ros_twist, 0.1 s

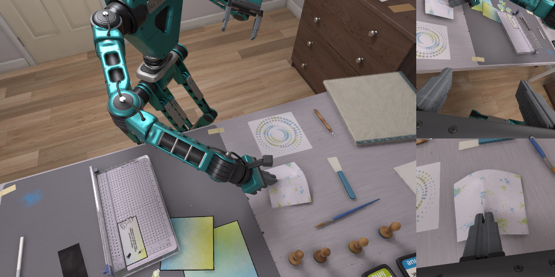R 662 -352 833, 54 47 -70, 65 -76 0, 2. L 388 20 1038, 12 -82 -56, -89 -34 31, 94. Camera 703 -733 1555, -32 49 -81, 88 46 -6

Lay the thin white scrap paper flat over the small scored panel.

right_twist: {linear: {x: -0.046, y: -0.064, z: 0.089}, angular: {x: 0.00, y: -0.03, z: -0.48}}
right_gripper: {position: 0.003}
left_twist: {linear: {x: 0.000, y: 0.000, z: 0.000}, angular: {x: 0.00, y: 0.00, z: 0.00}}
left_gripper: {position: 0.094}
